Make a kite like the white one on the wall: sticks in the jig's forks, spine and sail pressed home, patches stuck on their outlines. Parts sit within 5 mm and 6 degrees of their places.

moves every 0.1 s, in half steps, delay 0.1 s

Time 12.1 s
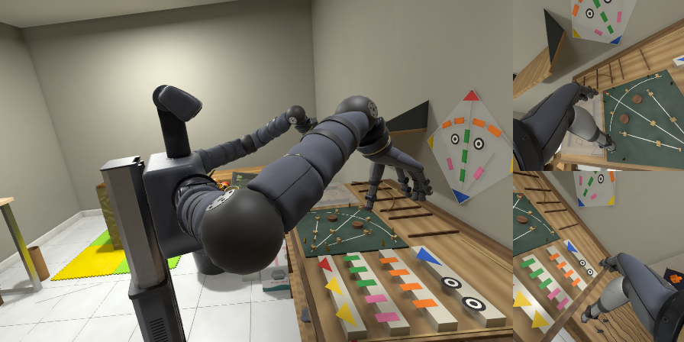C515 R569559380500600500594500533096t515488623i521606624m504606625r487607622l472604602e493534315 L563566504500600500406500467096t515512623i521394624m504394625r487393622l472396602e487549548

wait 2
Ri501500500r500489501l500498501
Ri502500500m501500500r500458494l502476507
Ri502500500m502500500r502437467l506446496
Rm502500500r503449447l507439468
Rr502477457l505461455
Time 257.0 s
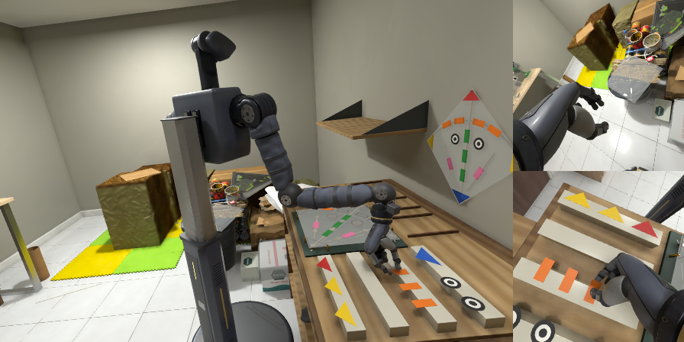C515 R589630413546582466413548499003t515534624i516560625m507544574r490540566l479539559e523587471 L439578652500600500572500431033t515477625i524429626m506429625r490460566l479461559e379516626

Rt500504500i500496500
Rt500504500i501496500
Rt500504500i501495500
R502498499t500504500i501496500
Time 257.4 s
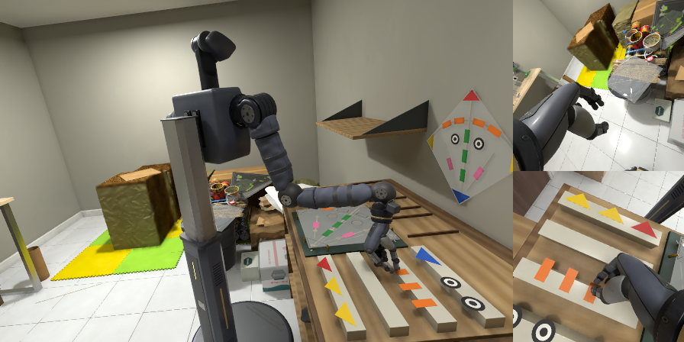C515 R589630413546582466413549499000t515539624i516555625m507544574r490540566l479539559e523587471 L439578652500600500572500431033t515477625i524429626m506429625r490460566l479461559e379516626

R503492498t500501500i500498500
R506484499t501505498i501495498m500500499r500500499l500500499e512498509
R507472500t501507497i501492496m500500497r500500497l500500497
R506464503500496500500
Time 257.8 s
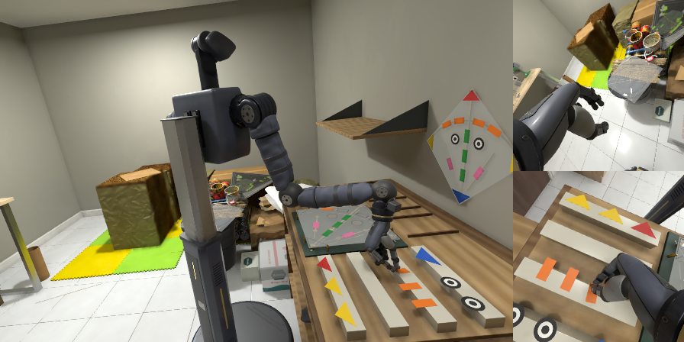C515 R590628413546582466413549499000t515540624i517553626m507544574r490540566l479539559e525587472 L439578652500600500572500431033t515477625i524429626m506429625r490460566l479461559e379516626

R503462521503474498500t501508497i501492497m500500497r500500497
R501466541505450497500t501508498m500500497r500500497l501501498
R496480560507430496500m500500497l501501498e433514497
R495494570510416494500m500500497r500500497l501501498e424514489
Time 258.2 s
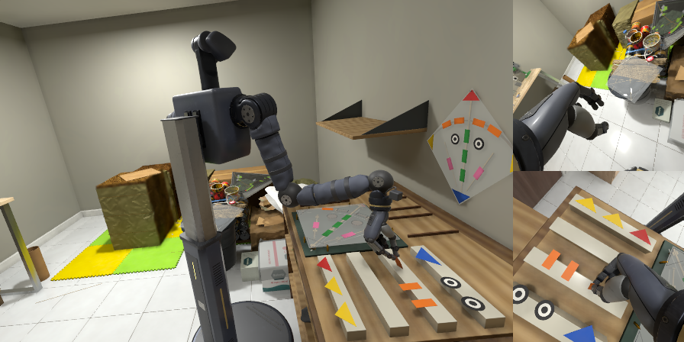C515 R591620419554582481416550479000t515541624i517552625m507544570r491540561l479540555e518589473 L439578652500600500572500431033t515477625i524429626m506429625r490460566l479461559e379516626

R495500575511412496500m500500497r500500497l500500498e425510484
R498502575511410496500e436504478
R501502581510410497500m500500497r499501498l500500498e447500473
R502502587511412498500e461498469
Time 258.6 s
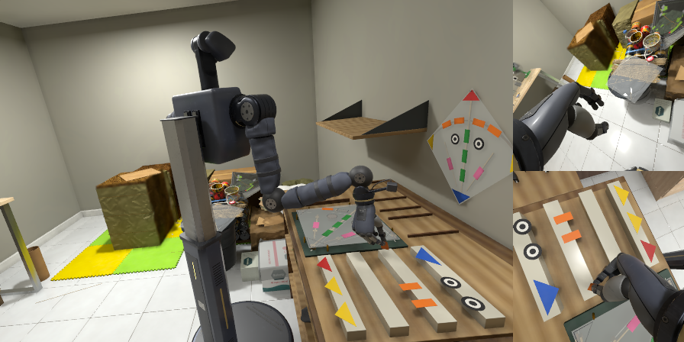C515 R590620437555580524446556437000t515542624i516553625m507544566r491540559l479540553e504590468 L439578652500600500572500431033t515477625i524429626m506429625r490460566l479461559e379516626

R505500592512412500500m500500497r500501498l500501498e475494457
R506498596510414501500e484484421
R506500601508420502500e497476400
R503502603506426503500m500501499r499502499e518470404
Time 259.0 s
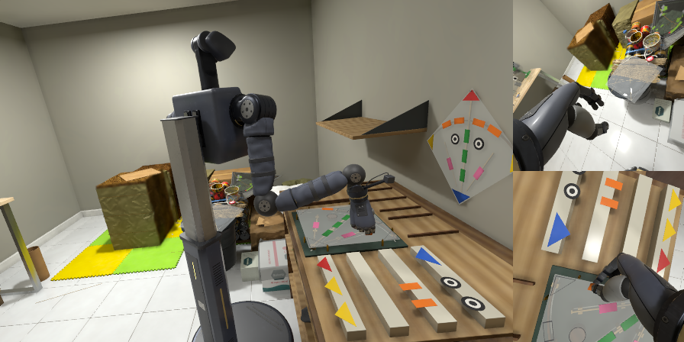C515 R590620456532578554487560421000t515542624i516553625m507544564r490541557l478541551e500589459 L439578652500600500572500431033t515477625i524429626m506429625r490460566l479461559e379516626

R502502606506434503500e534480443
R503500607504442502500e541492483
R504500609503450501500
R504498609500456500500
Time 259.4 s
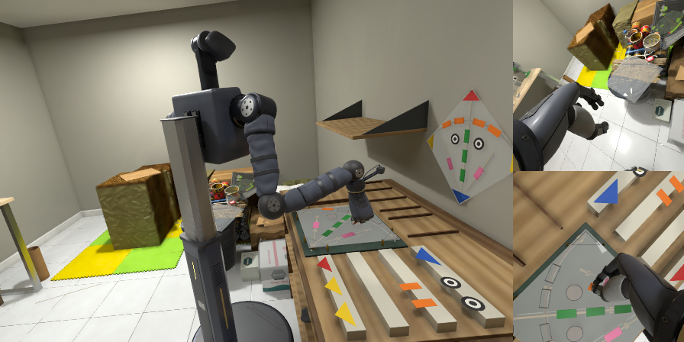C515 R589620482497576565528563428000t515542624i516553625m507545563r490542556l478541551e508585448 L439577652500600500572500431033t515477625i524429626m506429625r490460566l479461559e379516626

R501500608500464500500
R501500608500470500500
R501500608502476499500
R500500607502480499500
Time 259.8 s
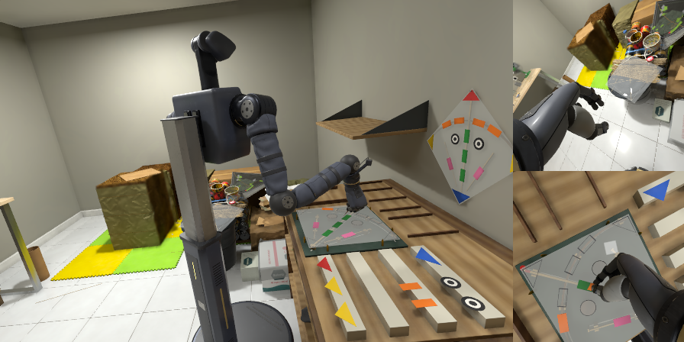C515 R589620503482576562544563436000t515542624i516553625m507545563r490542556l478541551e516586454 L439578652500600500572500431033t515477625i524429626m506429625r490460566l479461559e379516626

R499508593500484500500
R500516574500488500500
R501526541
R503530512499498498500
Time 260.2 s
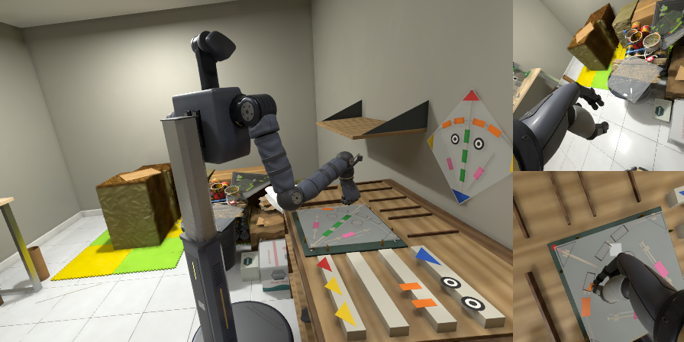C515 R589622522474576560552563442000t515542624i516553625m507545563r490542556l478541551e522587464 L439578652500600500572500431033t515477625i524429626m506429625r490460566l479461559e379516626

R504526495497500495500
R507518491495500491500
R504510495
R502504499
